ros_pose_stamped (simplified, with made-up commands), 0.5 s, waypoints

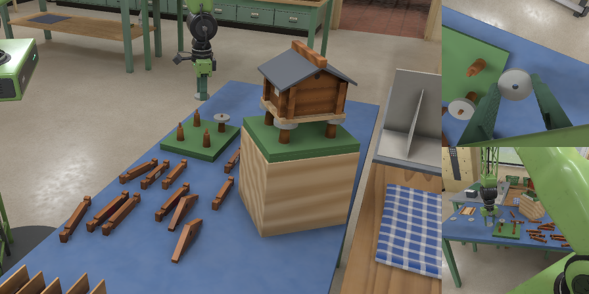R 714 16 95, 0 0 -100, 0 100 0, 48. Base. Camera 475 -1345 676, 19 85 -49, 98 -21 2
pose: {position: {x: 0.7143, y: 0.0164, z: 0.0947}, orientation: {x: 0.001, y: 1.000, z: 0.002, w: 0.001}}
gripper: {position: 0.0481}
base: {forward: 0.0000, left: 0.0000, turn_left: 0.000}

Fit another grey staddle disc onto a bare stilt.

pose: {position: {x: 0.6854, y: -0.0522, z: 0.1036}, orientation: {x: 0.001, y: 1.000, z: 0.000, w: 0.000}}
gripper: {position: 0.0391}
base: {forward: 0.0000, left: -0.0001, turn_left: 0.000}
